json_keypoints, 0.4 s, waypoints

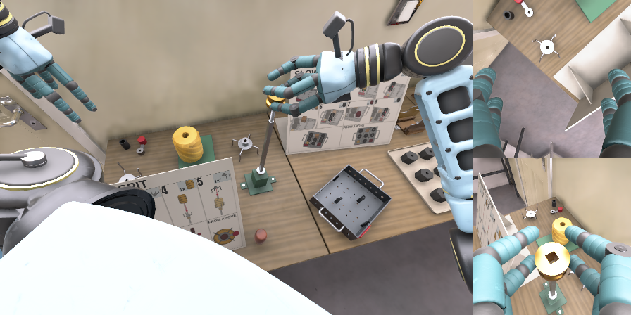R 424 141 417, -24 84 -49, 96 27 0, 25, tips 19 -21 131, 19 21 131, -19 24 132, -19 -23 132. L 200 521 387, 0 0 -100, 0 -100 0, 112, tips 19 66 131, 19 -66 131, -19 -66 131, -19 66 131. Base. Head 32 57. Camera 112 39 674, 46 28 -84, 52 -85 0
{"right": {"points": [453.0, 39.9, 474.9, 402.6, 134.6, 416.6, 446.2, 147.0, 416.7], "thumb": [18.6, -20.7, 131.3], "index": [18.6, 20.8, 131.4], "middle": [-18.6, 23.5, 131.7], "ring": [-18.6, -23.4, 131.6]}, "left": {"points": [200.5, 521.5, 507.3, 200.2, 455.4, 387.4, 200.2, 587.1, 387.2], "thumb": [18.6, 66.1, 131.0], "index": [18.6, -66.1, 131.0], "middle": [-18.6, -66.1, 131.0], "ring": [-18.6, 66.1, 131.0]}, "base": [0.0, 0.0, 0.000], "head": [0.551, 0.999]}

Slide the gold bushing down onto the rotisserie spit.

{"right": {"points": [451.7, 39.7, 456.0, 402.3, 134.9, 397.7, 445.8, 146.8, 397.8], "thumb": [18.6, -20.4, 131.5], "index": [18.6, 21.0, 131.4], "middle": [-18.6, -15.5, 111.7], "ring": [-18.6, 15.6, 112.5]}, "left": {"points": [200.4, 521.5, 507.2, 200.3, 455.5, 387.3, 200.3, 587.2, 387.2]}, "base": [-0.3, 0.0, 0.000], "head": [0.550, 0.997]}
